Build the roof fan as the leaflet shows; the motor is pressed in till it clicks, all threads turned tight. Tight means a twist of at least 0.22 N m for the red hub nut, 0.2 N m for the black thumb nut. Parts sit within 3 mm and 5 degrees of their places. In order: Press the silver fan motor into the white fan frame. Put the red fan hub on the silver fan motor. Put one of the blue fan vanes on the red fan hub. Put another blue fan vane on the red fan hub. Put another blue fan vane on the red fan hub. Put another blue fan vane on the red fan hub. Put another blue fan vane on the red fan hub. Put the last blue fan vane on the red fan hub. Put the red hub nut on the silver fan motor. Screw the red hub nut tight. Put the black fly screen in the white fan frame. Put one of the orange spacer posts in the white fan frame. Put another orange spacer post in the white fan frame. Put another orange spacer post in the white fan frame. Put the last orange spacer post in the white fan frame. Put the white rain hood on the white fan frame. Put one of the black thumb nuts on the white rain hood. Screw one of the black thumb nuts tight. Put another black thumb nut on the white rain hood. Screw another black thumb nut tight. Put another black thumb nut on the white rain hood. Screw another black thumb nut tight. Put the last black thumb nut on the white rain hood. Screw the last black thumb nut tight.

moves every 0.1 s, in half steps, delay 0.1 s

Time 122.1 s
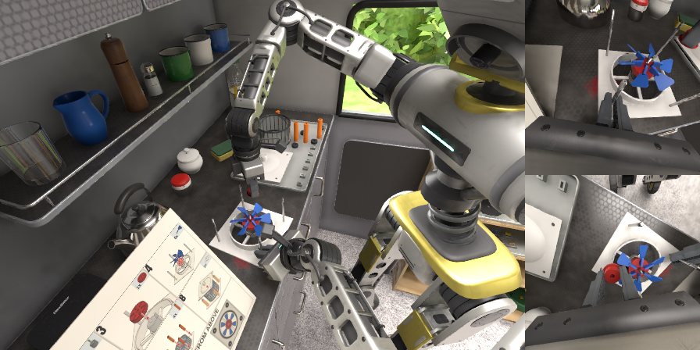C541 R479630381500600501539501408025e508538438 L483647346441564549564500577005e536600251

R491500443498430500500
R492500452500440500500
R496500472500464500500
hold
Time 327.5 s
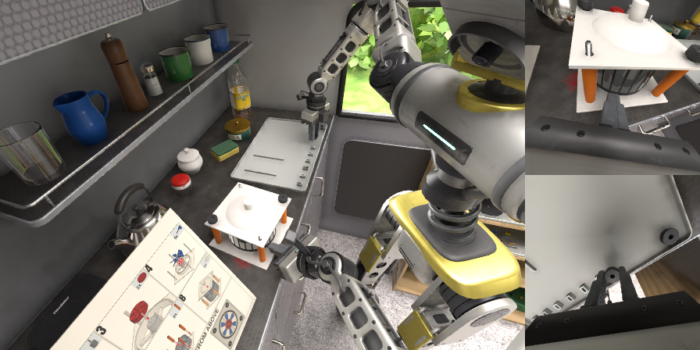C541 R534646469500600500564500577023e579535467 L490651352439550561571501571000e545609251

R454482458500422500500e489514507
R454486456500420500500
R452486456500418500500
R454488456500418500500
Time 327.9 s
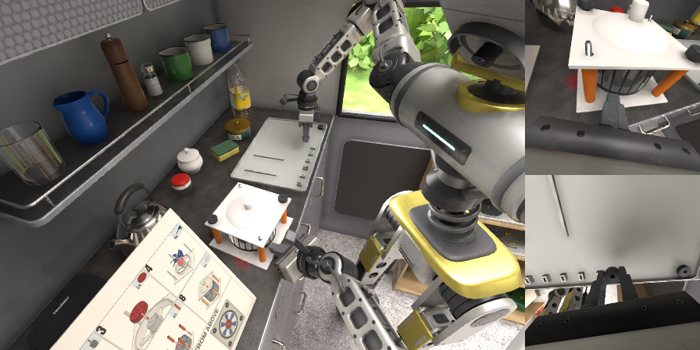C541 R525641460500600500512500599023e576537468 L490651352439550561571501571000e545609251

R454488456500420500500
R454486456500420500500
R454486456500420500500
R456486454500420500500
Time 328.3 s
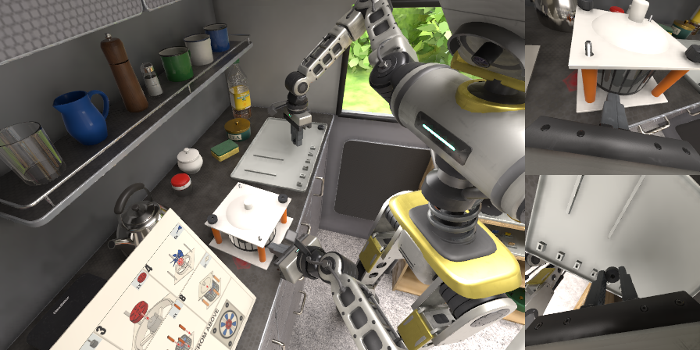C541 R515638450500600500452500588023e570541470 L490651352439550561571501571000e545609251

R458484453500420500500
R458484453500418500500
R458486451500418500500
R458486451500420500500
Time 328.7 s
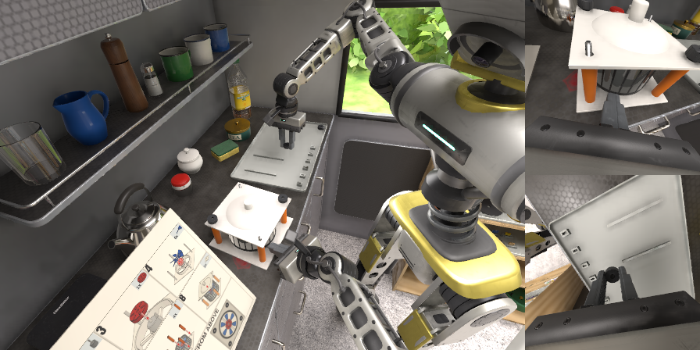C541 R506635440500600500410500544023e562548472 L490651352439550561571501571000e545609251

R460484451500420500500
R460484451500420500500
R460486451500420500500
R460486451500418500500
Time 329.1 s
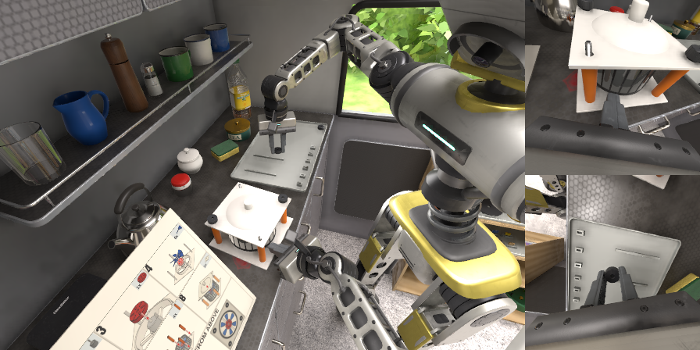C541 R498631429500600500401500484023e552558472 L490651352439550561571501571000e545609251

R460484449500418500500
R460484449500420500500e440542479
R460484449500420500500e442538475
R460484451500418500500e444534473
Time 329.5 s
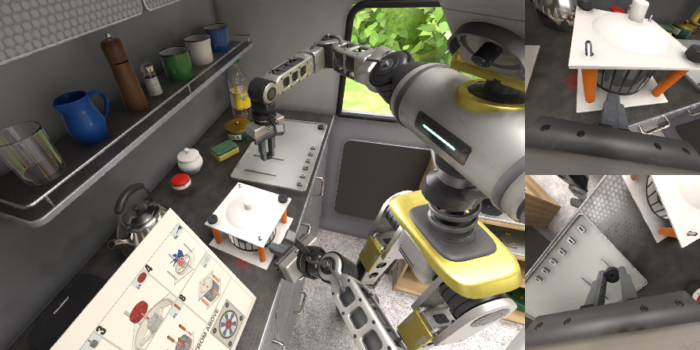C541 R489627417500600500428500430023e540569468 L490651352439550561571501571000e545609251

R464486451500418500500
R460484449500420502500
R460486449500420500500
R460486449500418500500
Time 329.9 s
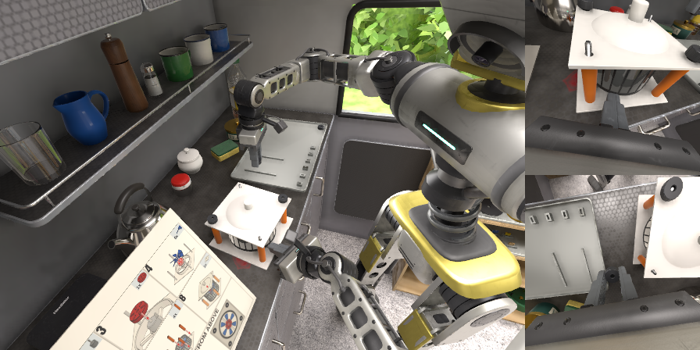C541 R481624406500600500482500402023e528576461 L490651352439550561571501571000e545609251

R462484451500420500500
R464484453500424500500
R466488459500432500500
R473492468500446500500
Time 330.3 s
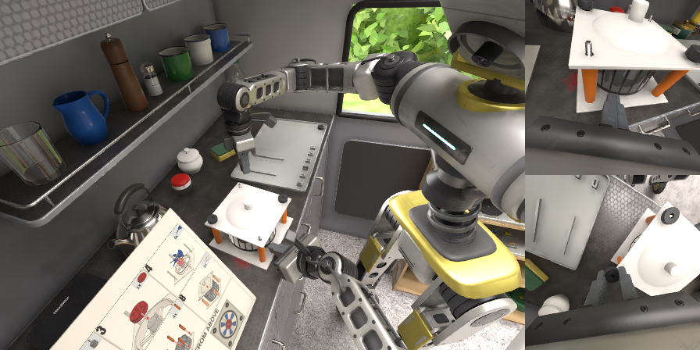C541 R473620395500600500540500409023e516579451 L490651352439550561571501571000e545609251

R482494477498464500500
R489500489498482500500
R496506498500494500500
R498508500
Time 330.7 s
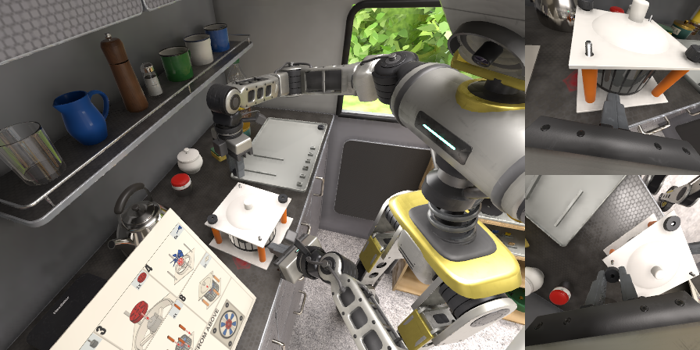C541 R469619390500600500565500424023e512580446 L490651352439550561571501571000e545609251

hold
hold
hold
R498516500
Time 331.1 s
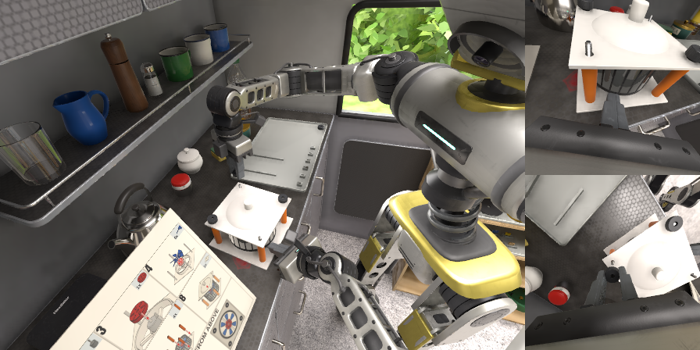C541 R469619390500600500565500424023e512580446 L490651352439550561571501571000e545609251

R498532500
R500538500
R500534498
R498524500
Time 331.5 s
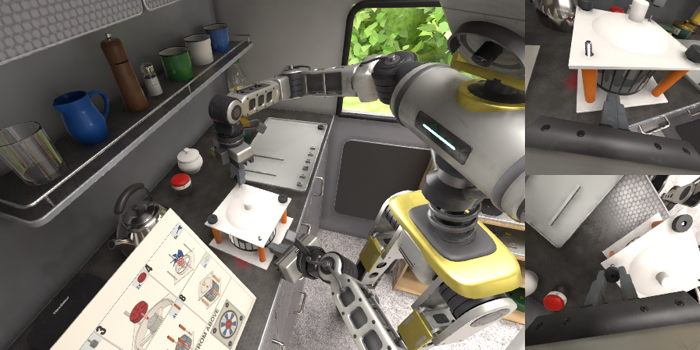C541 R470626390500600500565500424023e513582447 L490651352439550561571501571000e545609251

R498514500
R498510500
R498510500
R498512500
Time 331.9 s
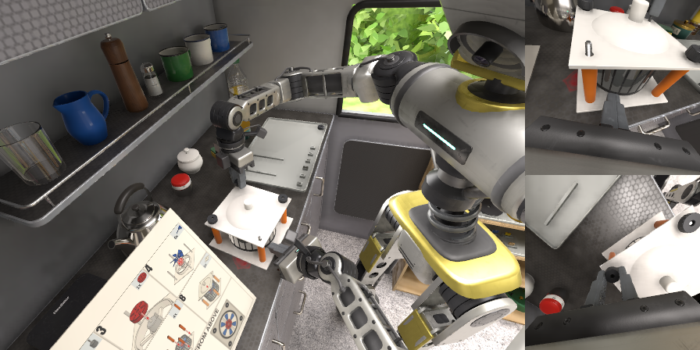C541 R469629390500600500565500424023e513583447 L490651352439550561571501571000e545609251

R498512500
hold
hold
hold
hold
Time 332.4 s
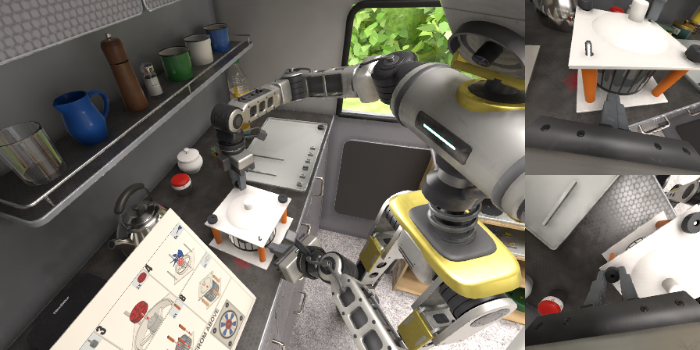C541 R469630390500600500565500424023e513584447 L490651352439550561571501571000e545609251

R498502500500546500500
R498502498500592500500
R498502498500608500500
R498502498500610500500
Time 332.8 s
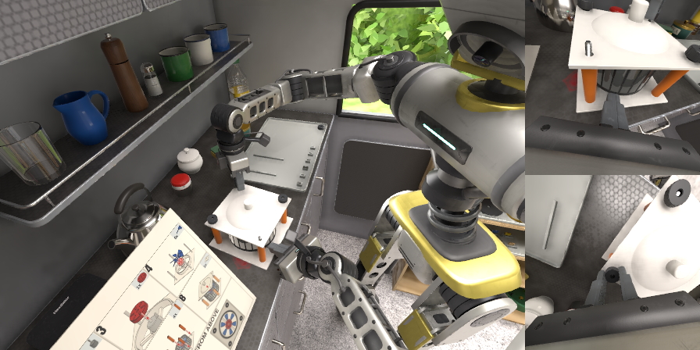C541 R469630390500600500527500404023e513584446 L490651352439550561571501571000e545609251

R498502498500610500500
R498502498500610500500e502504500
R498502498498610500500
R498502498498610500500
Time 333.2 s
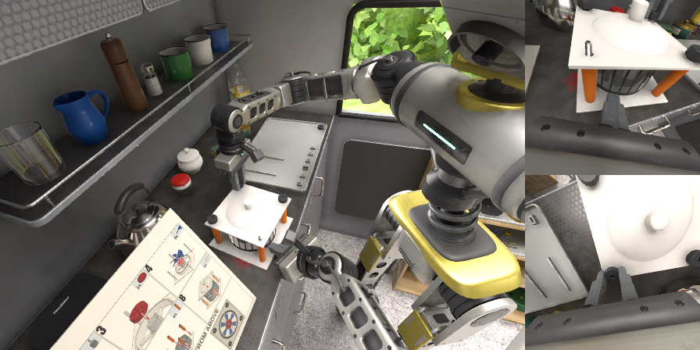C541 R469630390500600501448500415023e514586446 L490651352439550561571501571000e545609251

R498502498500610500500
R498502498500610500500
R498502498498610500500
R498502498498610500500
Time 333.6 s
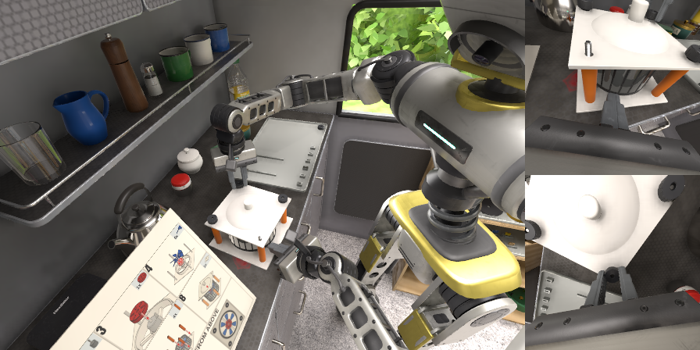C541 R469630390500600500402500481023e514588445 L490651352439550561571501571000e545609251

R498502498500610500500
R498502498500612500500
R498502498500612500500e500496504
R498502498500610500500
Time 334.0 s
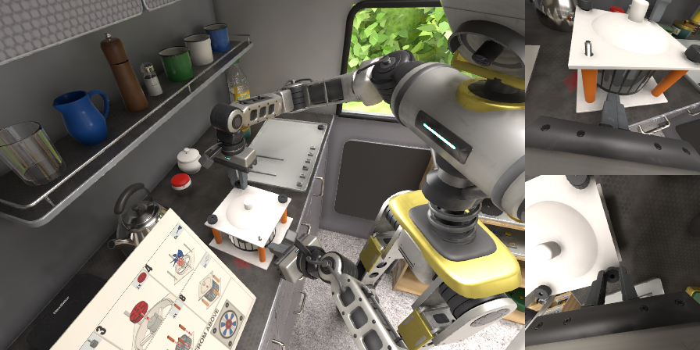C541 R470630390500600500420500560023e515592444 L490651352439550561571501571000e545609251

R498502498500610500500
R498502498500610502500e500500500
R498502498500610502500e498490504
R498502498500610500500
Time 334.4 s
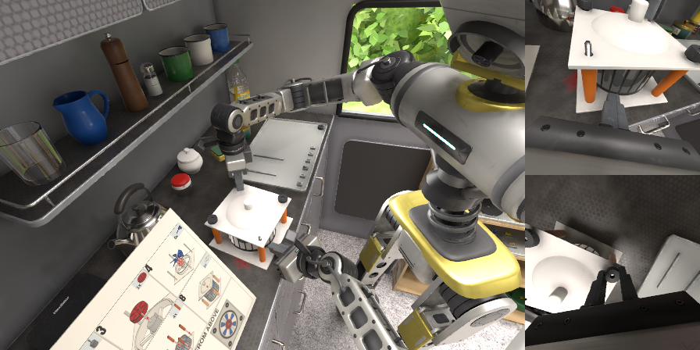C541 R470630390500600500490500599023e515591444 L490651352439550561571501571000e545609251

R498502498500610500500
R498502498500610500500e500498502
R498502500500610500500
R498502500500612500500
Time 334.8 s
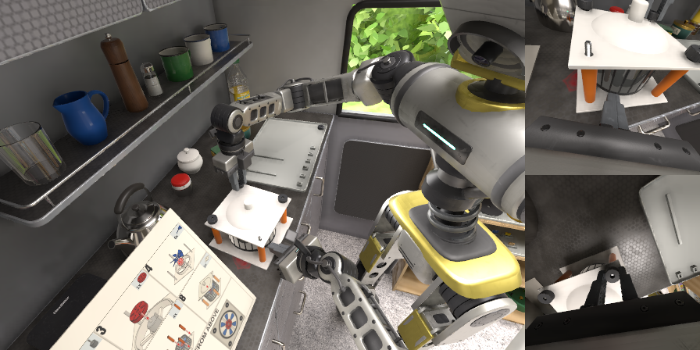C541 R470630390500600500566500575023e515591444 L490651352439550561571501571000e545609251

R498502500500612500500e500500500
R498502500500610500500e498490504
R498502500500610500500
R498502500500602500500
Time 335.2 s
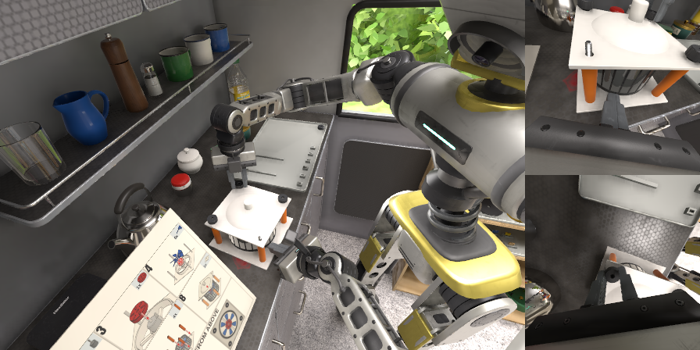C541 R469630390500600500600500502023e514591444 L490651352439550561571501571000e545609251

R498502500500564500500
R498502500500524500500
hold
hold
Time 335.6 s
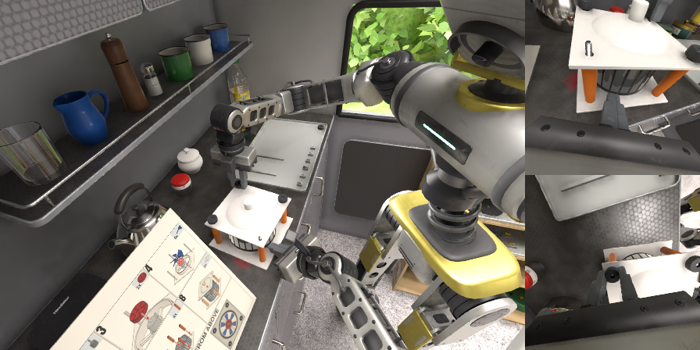C541 R469630390500600500593500463023e515593443 L490651352439550561571501571000e545609251

hold
hold
hold
R498504500
hold
hold
R498504500500500500512
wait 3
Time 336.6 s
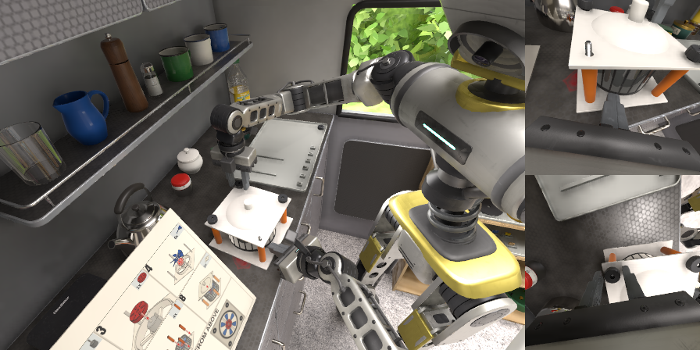C541 R469631390500600500593500463035e515593443 L490651352439550561571501571000e545609251

R500500500500474500500
R500500500500430500500
R498500500500400500500
R498500500500390500500e497478510
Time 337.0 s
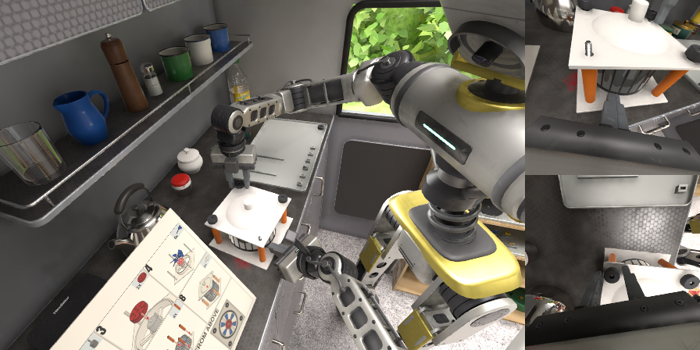C541 R470631390500600500600500497035e515592444 L490651352439550561571501571000e545609251

R500500500500386500500
R500500500500386500500
R498502500500388498500
R498500500500388498500
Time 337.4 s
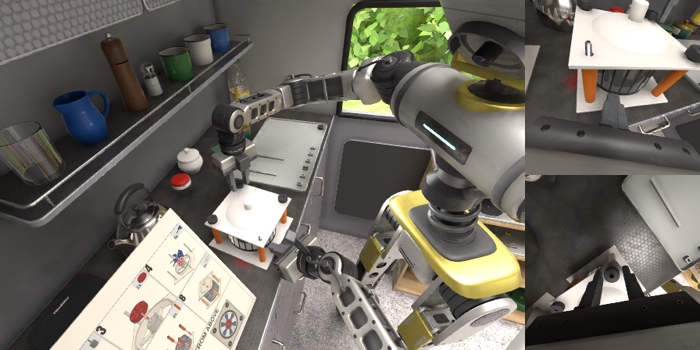C541 R470630390500600500569500573035e514588445 L490651352439550561571501571000e545609251

R498500500500388500500
R498502500500388500500
R498502500500388500500
R498500500500388500500
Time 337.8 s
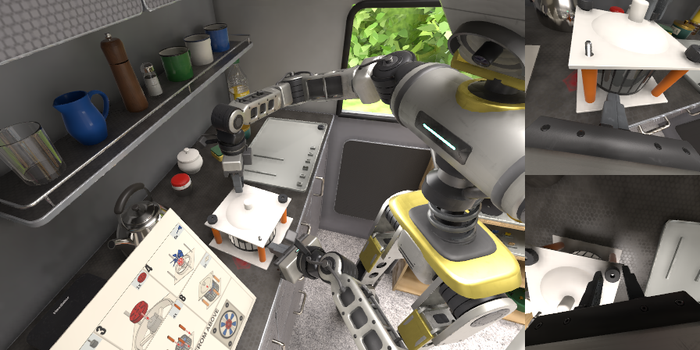C541 R470630390500600500492500600035e514586446 L490651352439550561571501571000e545609251

R498502500500386500500
R498502500500386500500
R498500502500388500500e498486504
R500500500500388500500
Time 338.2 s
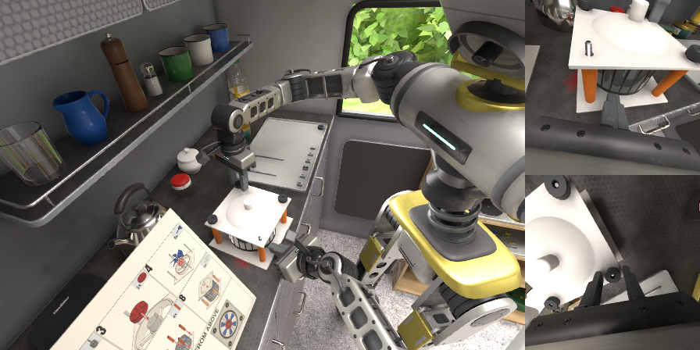C541 R470630390500600500420500559035e514585447 L490651352439550561571501571000e545609251

R500502500500388500500
R498502500500388500500
R498502500500388500500
R498502500502388500500
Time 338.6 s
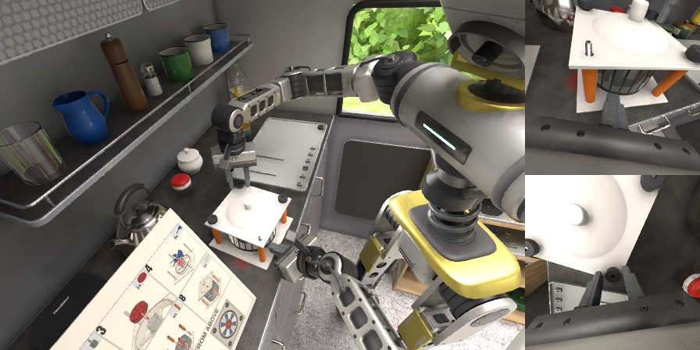C541 R470630390500600500402500480035e513582447 L490651352439550561571501571000e545609251

R498500500500388500500
R498500500500386500500e498486504
R498502500500386500500
R498502500500388500500
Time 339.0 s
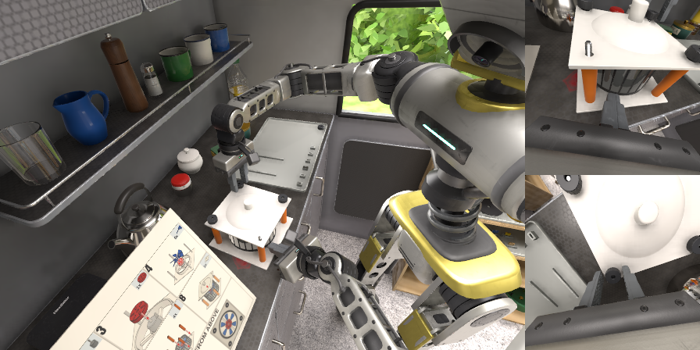C541 R470630390500600500451500413035e513581447 L490651352439550561571501571000e545609251

R498502500500388500500
R498500500500388500500
R498500500500412500500
R498502500500458500500
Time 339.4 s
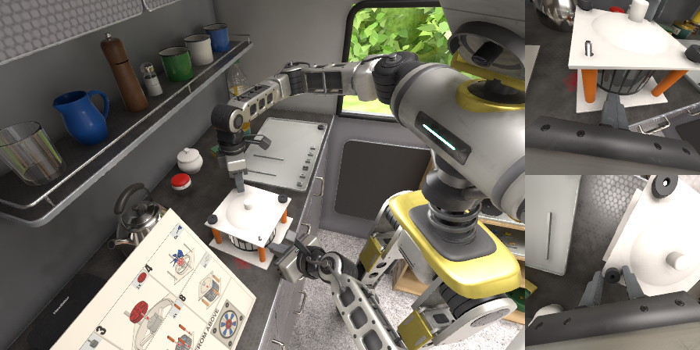C541 R470630390500600500530500405035e513579448 L490651352439550561571501571000e545609251

hold
hold
R500502500500500500465
hold
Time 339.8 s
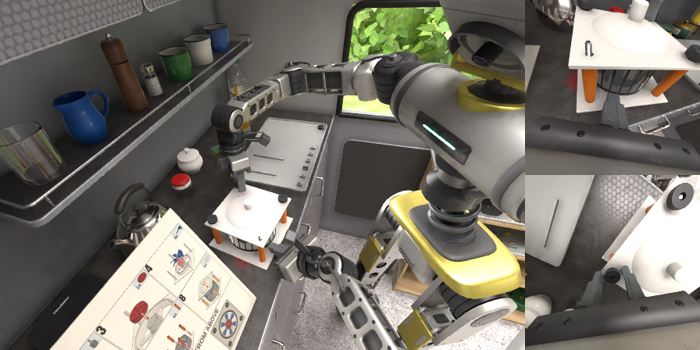C541 R470630390500600500540500408034e513579448 L490651352439550561571501571000e545609251

hold
hold
R498500500500508500500
R498500500500548500500
R498500500500588500500
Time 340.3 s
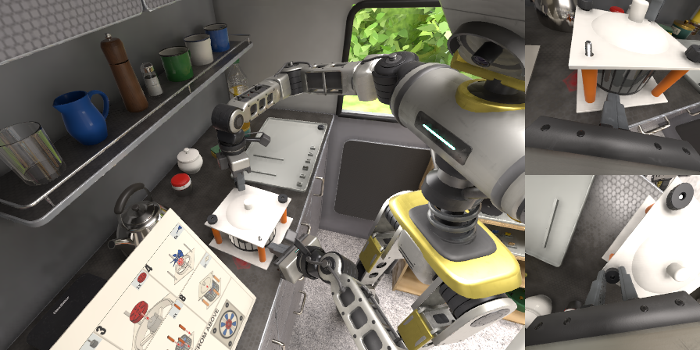C541 R470630390500600500538500407022e513579448 L490651352439550561571501571000e545609251

R498500500500608500500e500500500
R498500500500612500500
R498500500500614500500
R498500500498614500500
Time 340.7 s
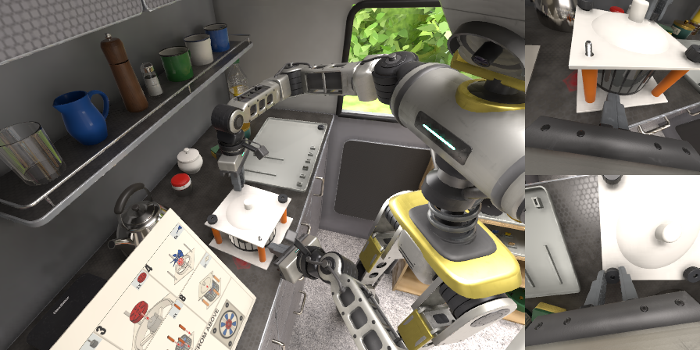C541 R470630390500600500466500406022e513580448 L490651352439550561571501571000e545609251

R498500502498612500500
R498500502500612500500
R498500502500612500500
R498500502500614500500
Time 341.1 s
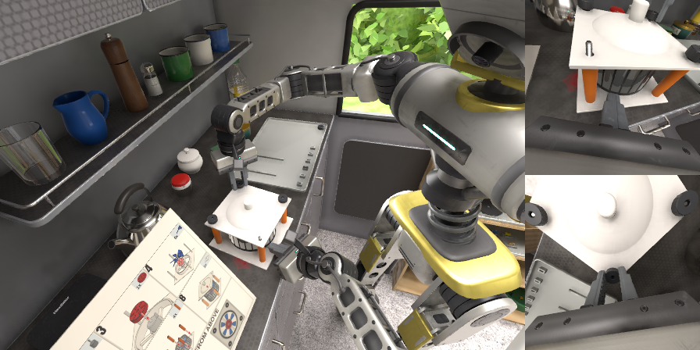C541 R470630390500600500407500464022e513582447 L490651352439550561571501571000e545609251

R498500502500614500500e502502502
R500500502500612500500
R500500502500612500500
R500500500500612500500
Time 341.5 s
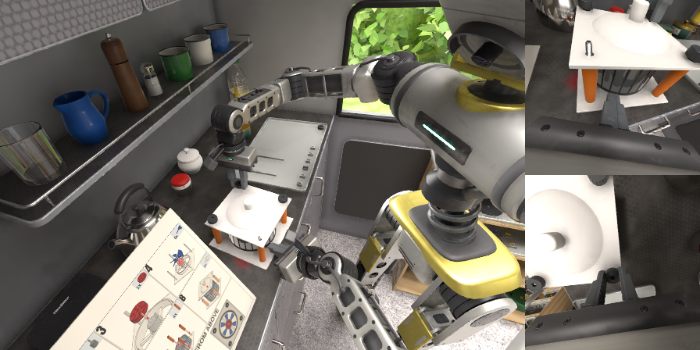C541 R470631390500600500411500546022e513583447 L490651352439550561571501571000e545609251

R498500500500612500500
R498500500500614500500
R500500500500614500500
R500500498500612500500e502504500
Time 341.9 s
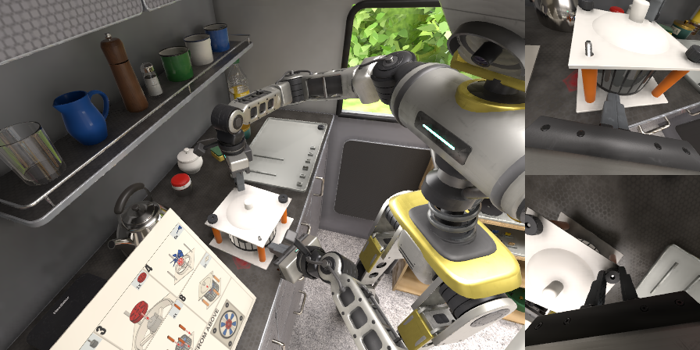C541 R470631390500600500475500597022e514586446 L490651352439550561571501571000e545609251

R500500498500612500500
R500500498500612500500
R500500498500612500500
R500500498498612500500
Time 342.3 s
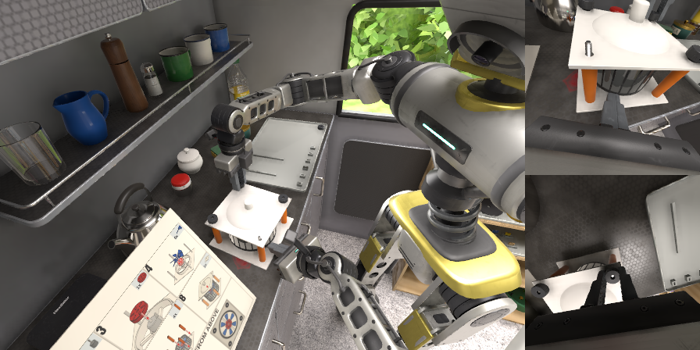C541 R470631391500600501556500583022e514587446 L490651352439550561571501571000e545609251

R498500496498612500500
R498500496500612500500
R498500496500612500500e502510496
R498500496500606500500
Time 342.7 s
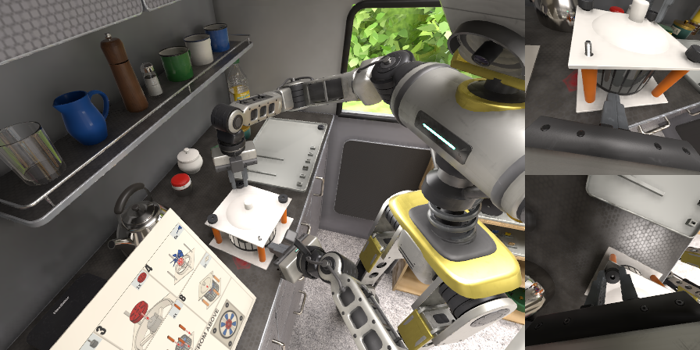C541 R470631391500600500599500513022e515591444 L490651352439550561571501571000e545609251

R498500496500566500500
R498500496500524500500
hold
hold
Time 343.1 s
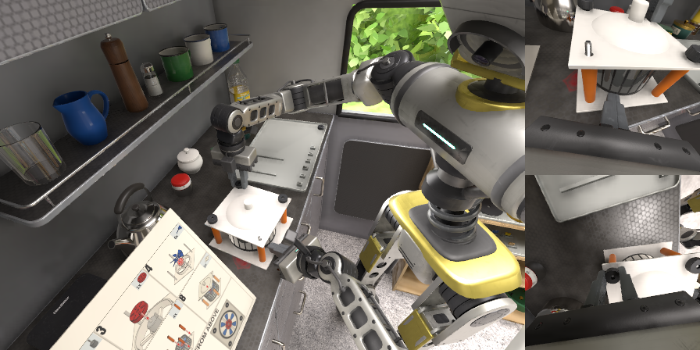C541 R470631391501600500593500463023e515592444 L490651352439550561571501571000e545609251

R498500498500498502512
hold
R498502500500492500500
R498502500500452500500
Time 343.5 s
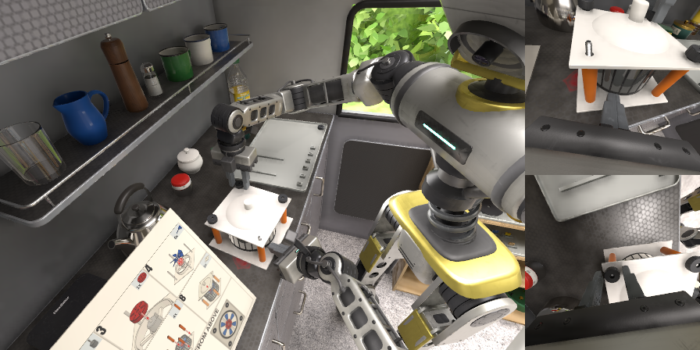C541 R470630390500600500593500463035e515592444 L490651352439550561571501571000e545609251

R498502500500410500500
R500502500500392500500
R500502500500388500500
R498500500500388500500
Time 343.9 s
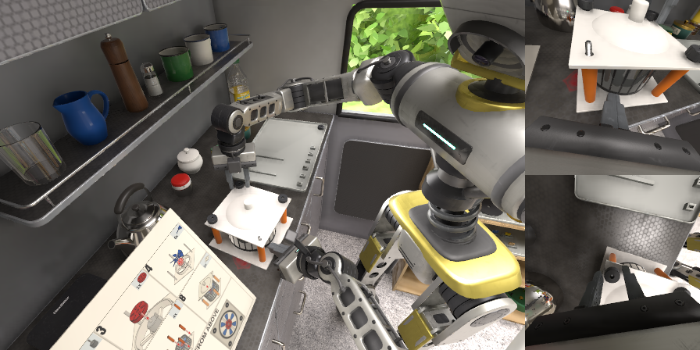C541 R470631390500600500598500517035e515590445 L490651352439550561571501571000e545609251

R498502500500388500500e497482506
R498502500500388500500
R498500500500386500500
R498500500500386500500
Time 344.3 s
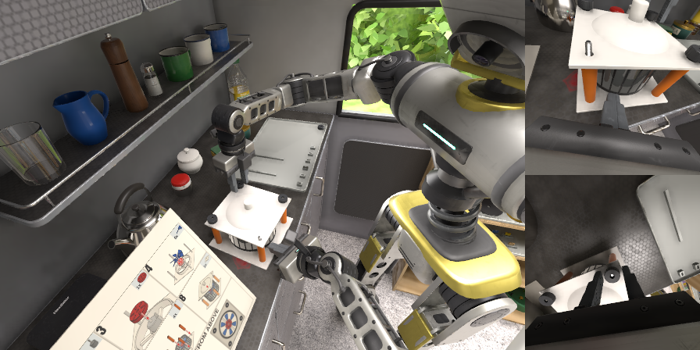C541 R470631390500600500553500585035e514587446 L490651352439550561571501571000e545609251

R498502500500388500500
R498502500500388500500
R498500500502388500500
R498502500502388500500
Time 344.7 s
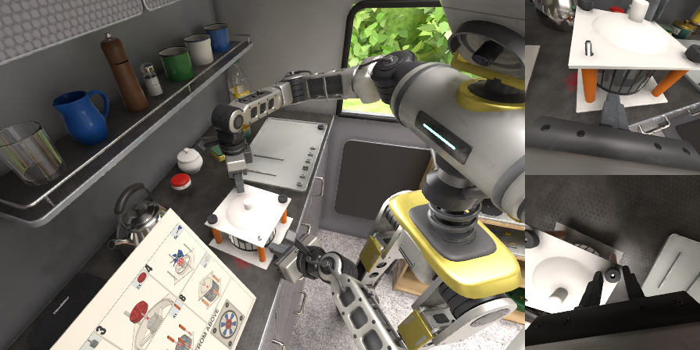C541 R470631390500600499471500596035e514585446 L490651352439550561571501571000e545609251

R498502500500388500500
R498500500500388500500e499484506
R500500500500386500500
R500502500500386500500
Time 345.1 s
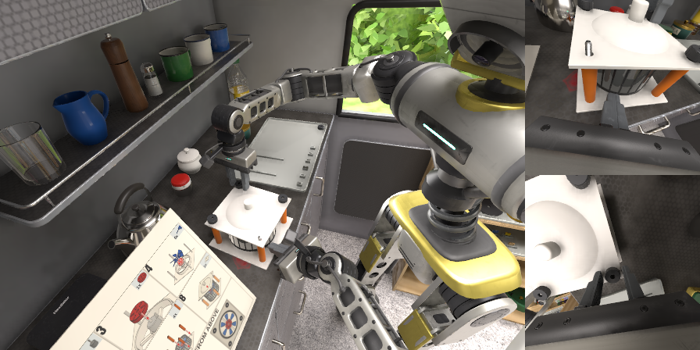C541 R470631390500600500409500542035e514583447 L490651352439550561571501571000e545609251

R498502500500388500500
R498500500500388500500
R498500500500388500500
R498502500500388500500
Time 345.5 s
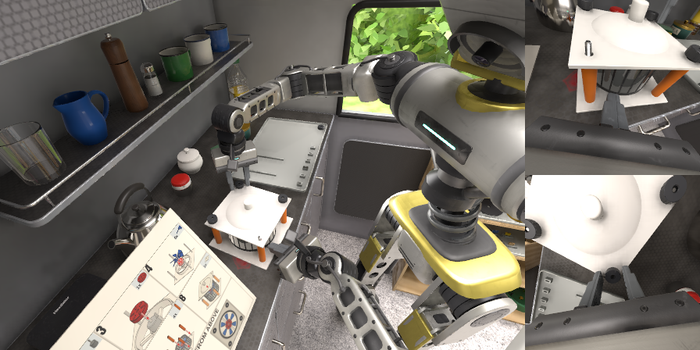C541 R470631390500600500409500459035e513582447 L490651352439550561571501571000e545609251

R498502500502388500500
R498502500502388500500
R498502500500388500500
R498502500500388500500e500486506
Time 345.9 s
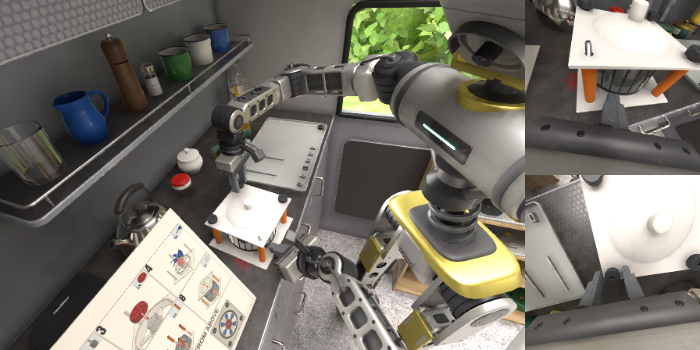C541 R470631390500600500470500405035e513581447 L490651352439550561571501571000e545609251

R498500500500394500500
R498500500500434500500
R500502500500476498500
hold
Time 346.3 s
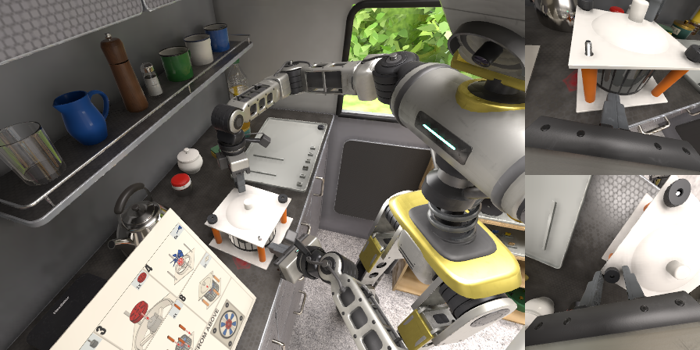C541 R470631390500600500538500408035e513578448 L490651352439550561571501571000e545609251

hold
R498500500500502500465
hold
hold
